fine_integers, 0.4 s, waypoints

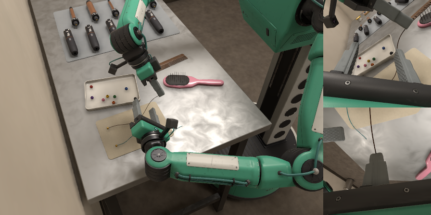R 542 124 113, -37 33 -87, -15 -94 -29, 0. L 611 178 118, -9 -99 -6, -67 11 -73, 60. Base. Camera 716 741 789, -18 -62 -76, -95 31 -3
54181,12446,11277,-27587,1270,5612,0,61058,17837,11811,6318,-18516,16786,5966,0,0,0

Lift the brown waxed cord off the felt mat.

55669,12957,14253,-25829,2637,7510,0,59886,15260,11596,6319,-18511,16790,5967,6,-4,0
